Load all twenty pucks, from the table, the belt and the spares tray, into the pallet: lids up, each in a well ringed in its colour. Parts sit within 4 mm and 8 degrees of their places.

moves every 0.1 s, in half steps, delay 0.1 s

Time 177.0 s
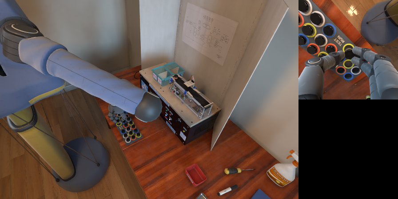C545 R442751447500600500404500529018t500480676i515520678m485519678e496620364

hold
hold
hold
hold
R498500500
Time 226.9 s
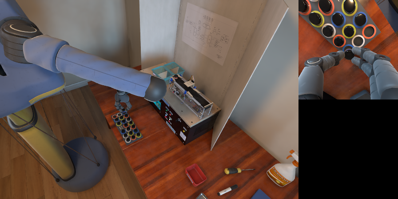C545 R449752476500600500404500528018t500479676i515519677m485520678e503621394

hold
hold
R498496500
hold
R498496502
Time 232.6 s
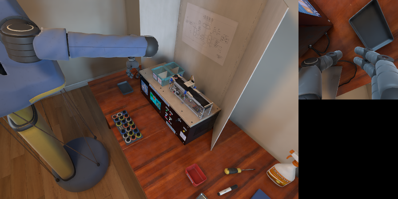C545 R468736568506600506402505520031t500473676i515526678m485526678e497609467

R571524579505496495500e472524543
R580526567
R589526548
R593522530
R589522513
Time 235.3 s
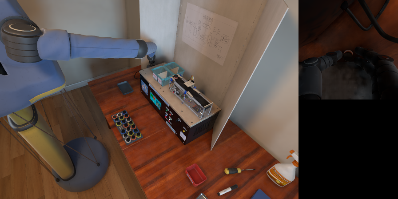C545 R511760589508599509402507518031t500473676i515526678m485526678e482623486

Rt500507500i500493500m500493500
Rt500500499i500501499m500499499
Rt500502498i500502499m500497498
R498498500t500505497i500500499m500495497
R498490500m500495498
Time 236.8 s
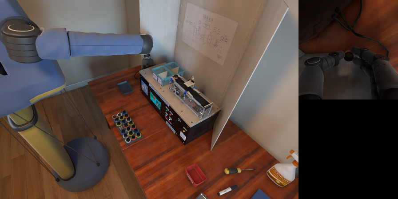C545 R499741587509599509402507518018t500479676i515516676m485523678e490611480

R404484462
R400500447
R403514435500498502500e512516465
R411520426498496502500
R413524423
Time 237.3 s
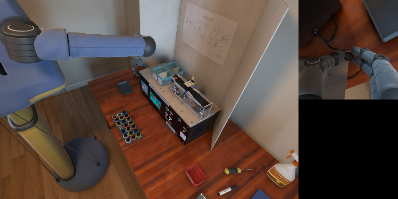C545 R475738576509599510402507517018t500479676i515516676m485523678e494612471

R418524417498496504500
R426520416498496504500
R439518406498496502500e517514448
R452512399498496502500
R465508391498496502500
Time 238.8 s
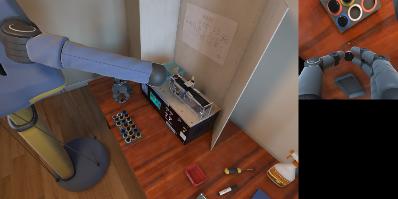C545 R444746494505600507400504506018t500479676i515516676m485523678e506618413

R482508391498496502500
R483516409
R489526444
R493524477498498500500
R497512496
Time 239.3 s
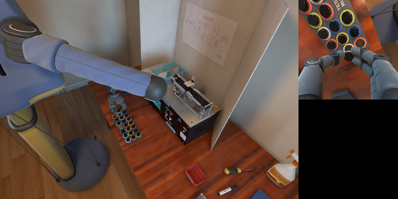C545 R440750470504600506400503504018t500479676i515516676m485523678e504619391

hold
hold
hold
hold
hold
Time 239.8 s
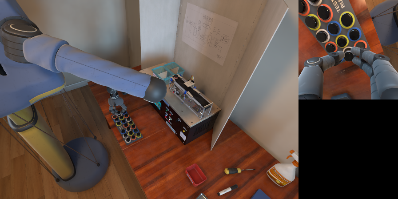C545 R440752469504600505400503503018t500479676i515516676m485523678e503620390

R498498500
hold
R498502502
R500506502
R500508502
R498508502
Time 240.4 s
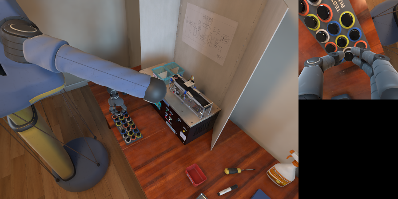C545 R440753469503600505400503503018t500479676i515516676m485523678e503621390

R498510502
R498510500
R498510500
R496508499
R496506501
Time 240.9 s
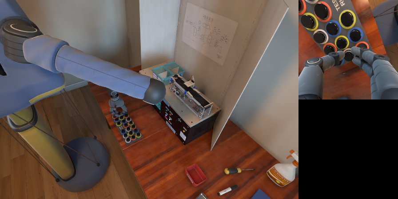C545 R440756469504600505400503503018t500479676i515516676m485523678e502622390

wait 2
R498498500
hold
Rm500492498
hold
R498500500
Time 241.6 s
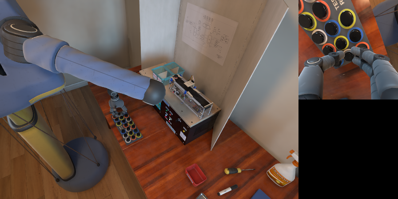C545 R440757469503600505400503503018t500479676i515516676m485523678e502623390

hold
R498498500
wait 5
Rm500493498
Rt500502499m500497499
Rt500499500m500501500
Rt500498500i500502500m500502500
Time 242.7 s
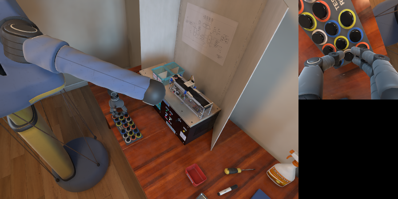C545 R440757469503600505400503503018t500478676i515516676m485523678e502623390

Rt500497500i500504500m500503500
Rt500496500i500505500m500505500
Rt500495500i500509501m500507500
Ri500511502m500507501
Rt500497500i500511502m500506501
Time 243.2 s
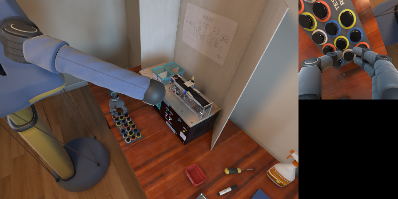C545 R440757469503600505400503503030t500473676i515522676m485528677e502623390

Ri500510502m500505501
R496498499i500508502
Ri500502501
R498496502t500499501i500497500
R498484502m500502501
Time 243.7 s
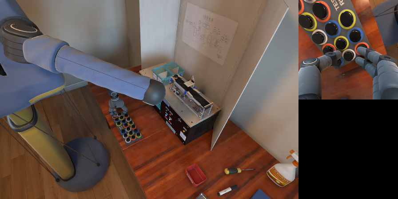C545 R440757469503600505400503503039t500471676i515532679m485532678e502623390

R500464502500502500500m500500501
R514438502502510500500m500496500
R534418504502518502500
R553412509499524504500e512430465
R569414511499528504500e510424467
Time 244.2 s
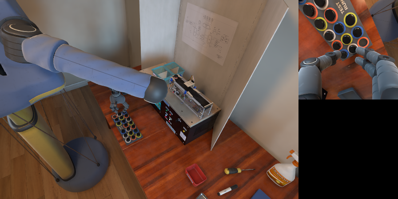C545 R445744469503600506401502512038t500470677i515529678m485530679e504616386

R577418514499528504500e505432462
R577422512499528504500e501438460
R579420512499528504500
R579420510499528504500
R577422512499528504500
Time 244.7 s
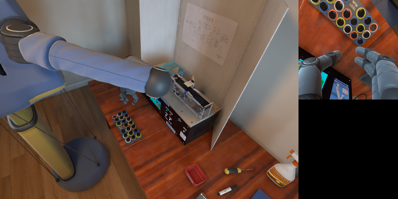C545 R466723472501600506407498537037t500470677i515529678m485529678e505598377

R579422512499528504500
R579422512499528504500
R577422512499528504500e496456481
R577420512499528504500e496456481
R579420512500528502500e498460488
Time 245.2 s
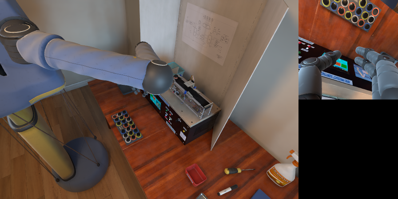C545 R487703475498600506420495560037t500470677i515529678m485529678e504586369

R577422512500528502500
R575424512499528504500
R579420512499528504500
R579426512500528502500
R581432514500524502500
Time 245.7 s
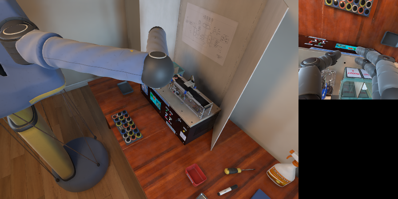C545 R508683478496600507438492578037t500470677i515529678m485529678e504577367

R584440519500522502500e505464521
R590448521500516502500e508440535
R594452524e508422549
R594456524e505412555
R594462522e503422557
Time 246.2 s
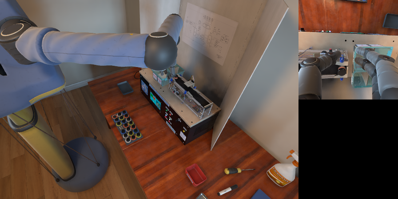C545 R533669483494600508450490586037t500470677i515529678m485529678e505564374

R576476518e504454549
R547498510e506492533
R522508505
hold
R496498500
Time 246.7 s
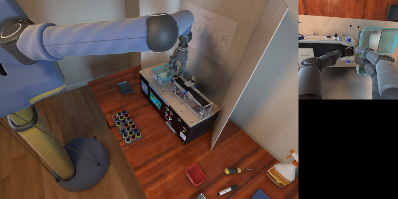C545 R548667486495600508450490586037t500470677i515529678m485529678e506553384

hold
hold
hold
hold
R496498501
hold
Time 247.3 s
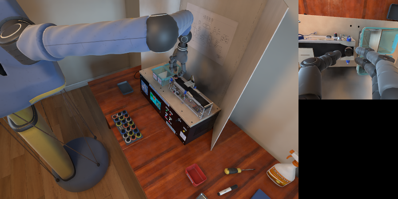C545 R548667486495600508450491586037t500470677i515529678m485529678e506553384

hold
R498504504t500503500i500497500m500497500
R501512508t500503499i500497499m500497499
R499518508t500506498i500495498m500495498
R499518504t500501500i500499500m500499500
R498516500
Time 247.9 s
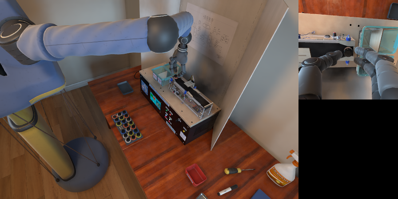C545 R548670487495600508450491586031t500473676i515526678m485526678e507555385

R496512499
R496508499
hold
hold
R496498501
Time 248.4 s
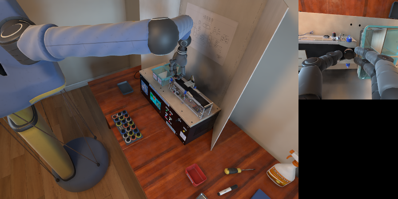C545 R548674487495600508450491586031t500473677i515526678m485527678e507557386

hold
hold
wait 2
R498494500
hold
hold
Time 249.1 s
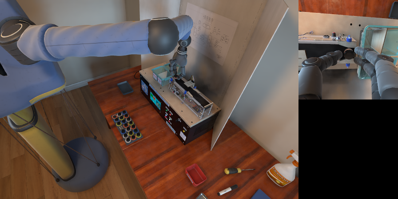C545 R548673487495600508450491586031t500473677i515526678m485527678e507557386

hold
Rt500509500i500491500m500491500
Rt500502500i500499500m500498500
Rt500505499i500496499m500496499
Rt500505500i500494500m500494500
Rt500505500i500495500m500495500
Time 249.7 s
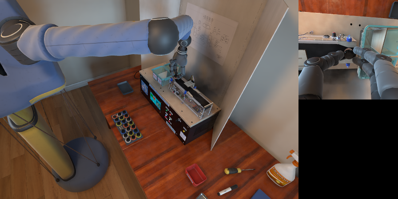C545 R548673487495600508450491586022t500478676i515522678m485522678e507557386

Rt500499500i500499500m500501500
Rt500503499i500499499m500498499
Rt500506497i500497498m500496498
Rt500509497i500495498m500494498
Rm500494498
R494488499i500494498m500494498
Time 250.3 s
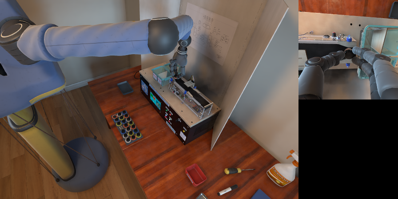C545 R548673487495600508450491586018t500480676i515520678m485521678e507557386

R494476499
R480468496
R457468487
R436482480e491492463
R420504476
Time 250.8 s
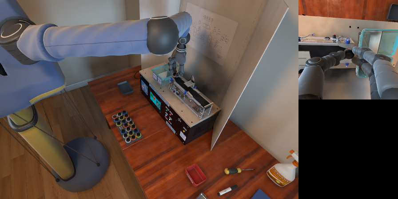C545 R544669486495600508450491586018t500480676i515520678m485520678e506555382

R411522473
R407532470498498500500
R407536472498492500500e493520463
R404542476500484502500e494520469
R404548478500480502500e497526479
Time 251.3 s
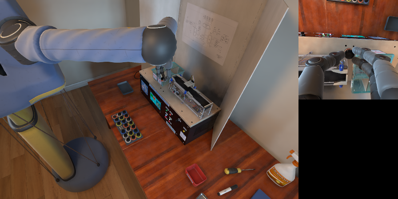C545 R522674479497600507448492585018t500480676i515520678m485520678e503558371

R406558482500478500500e500532488
R409564486500480500500e502532498
R411566487500480500500e503532504
R413568489500480500500
R413568489500478500500
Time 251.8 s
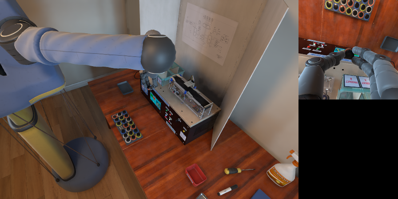C545 R498690474496600506433493574018t500480676i515520678m485520678e504564369

R413568489500478500500
R413568489500480500500
R411570489500480500500e509542527
R413568489500480498500e510540530
R413568489500478498500
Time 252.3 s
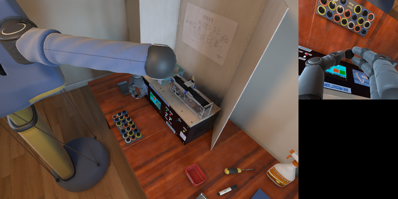C545 R476709471495600504420493560018t500480676i515520678m485520678e506574375

R413566489500480500500
R413568489500480500500e505554539
R413568487500480500500e505554543
R413568487500478498500
R413568489500478500500
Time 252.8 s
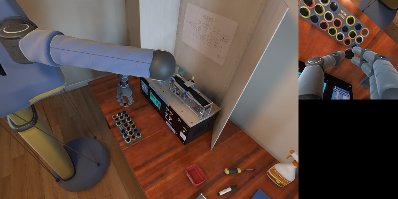C545 R454728468495600503410495543018t500480676i515520678m485520678e509587388

R417568489500480500500
R421572490500482498500
R437564492500486498500
R462550495500492500500e484562496
R482532498e485546474
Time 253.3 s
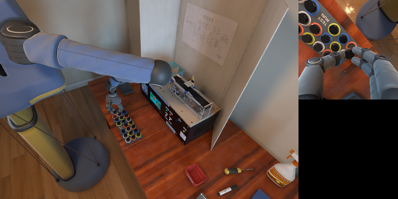C545 R433747465496600501404496527018t500480676i515520678m485520678e508607401

R492514497e489526472
hold
hold
hold
hold
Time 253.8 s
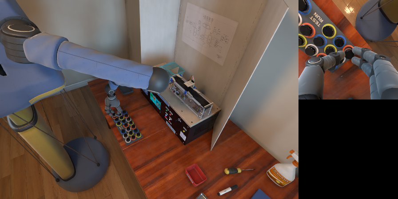C545 R431751465496600501404495526018t500480676i515520678m485520678e506613399

hold
R498502502499500506500
R500506502498500512500
R500508502
R500510502
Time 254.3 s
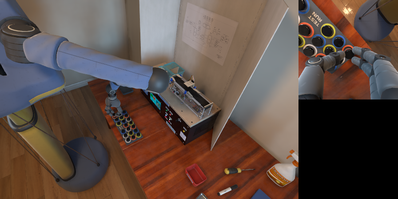C545 R431752465492600501404492526018t500480676i515520678m485520678e506613397

R498510502
R498508502
R498508500
R498510500
R498510500
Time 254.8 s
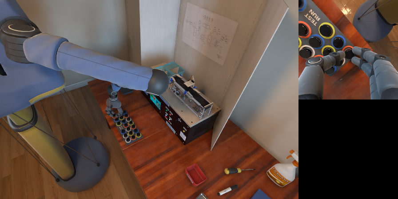C545 R432755465490600501404490526018t500480676i515520678m485520678e506615397

R498508502
R496504499
R496498499
hold
hold
